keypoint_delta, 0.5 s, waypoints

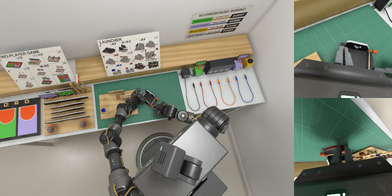R 54 1361 320, -51 79 34, -56 -1 -83, 11. L -28 1344 430, 40 69 60, 83 1 -56, 4. Base. Camera 1385, 0 96 28, 100 0 0

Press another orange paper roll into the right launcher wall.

R506501495493498493505499511 L502500499497500501505500496 B500500500
